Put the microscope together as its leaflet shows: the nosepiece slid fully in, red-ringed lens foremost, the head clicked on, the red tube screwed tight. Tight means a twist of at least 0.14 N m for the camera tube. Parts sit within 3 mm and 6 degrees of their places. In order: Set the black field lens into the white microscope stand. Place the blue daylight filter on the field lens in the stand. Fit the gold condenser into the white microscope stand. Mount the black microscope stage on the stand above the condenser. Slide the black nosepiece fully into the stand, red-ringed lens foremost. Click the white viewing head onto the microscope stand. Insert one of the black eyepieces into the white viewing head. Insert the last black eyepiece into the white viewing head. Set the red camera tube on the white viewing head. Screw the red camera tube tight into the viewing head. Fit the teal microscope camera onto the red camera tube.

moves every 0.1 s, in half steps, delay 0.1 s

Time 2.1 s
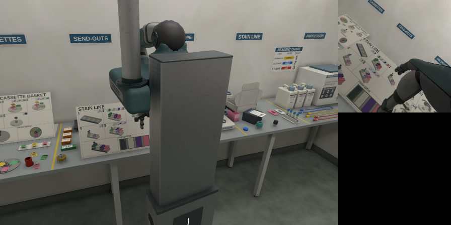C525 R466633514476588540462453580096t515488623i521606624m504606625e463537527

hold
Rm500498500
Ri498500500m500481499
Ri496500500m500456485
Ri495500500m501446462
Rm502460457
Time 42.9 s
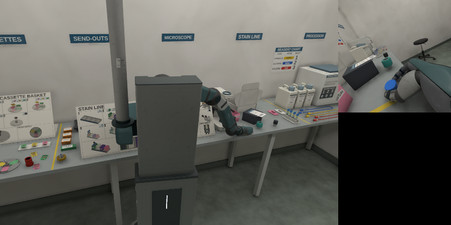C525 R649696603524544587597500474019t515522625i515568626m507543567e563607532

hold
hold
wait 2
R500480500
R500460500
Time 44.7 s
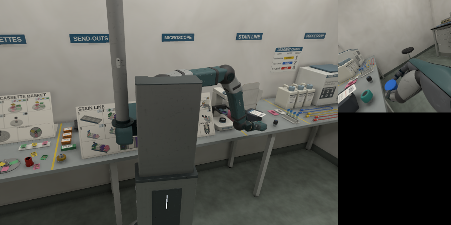C525 R658669566541543581589499455019t515522624i516568626m507545564e575570519

R509486441500510500500t501511498i501490498
R507490460500506500500t501507499i501493499
R504496481m500500501
R503498493
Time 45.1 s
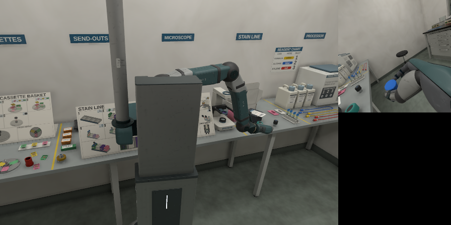C525 R661667554546543578586499450019t515522625i515568626m507545563e576567515

R500500500500500500500m500499502
hold
hold
B500500505
B500500519
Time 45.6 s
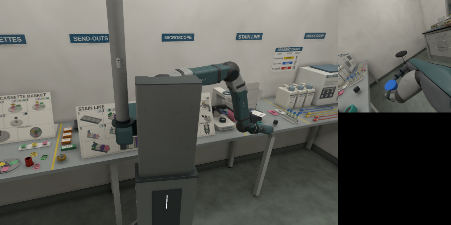C525 R660667555545543578587499450019t515522625i515568626m507544565e576567515

B500500538
R498498502 B500500553
B500500559
B500500557
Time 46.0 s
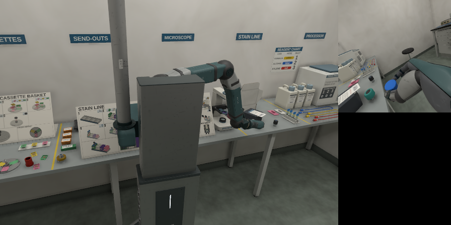C525 R644666580532543584594499465019t515522625i515568626m507544565e569567525

R500500500 B500500548
R500500500 B500500532
B498500515
R500500498 B491500511
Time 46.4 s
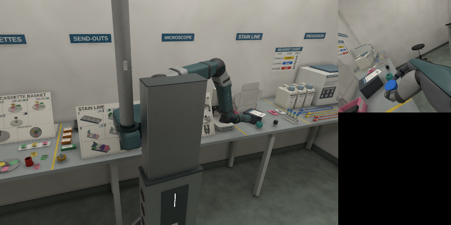C525 R635667591525543586596499472019t515522625i515568626m507544565e563567532

R502500496 B478500523
R500498498 B463499542
B451497558
R498498500 B444496566
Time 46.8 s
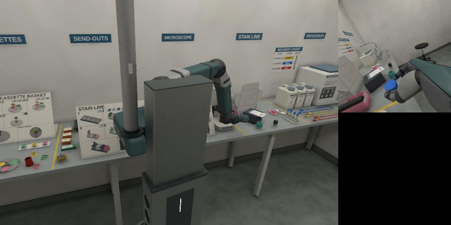C525 R628666592516543589598499482019t515522625i515568626m507544565e563567526

B441496567
B441496565
B446497560
B455497550
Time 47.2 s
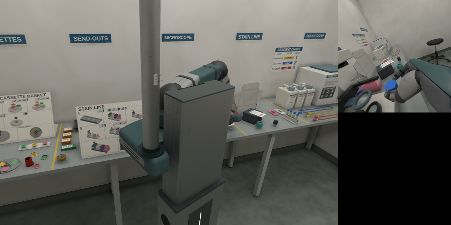C525 R614666592499543590600499502019t515522625i515568626m507544565e563567515

R499502502 B468498536
R498502504 B482499519
R501500503
R502500501
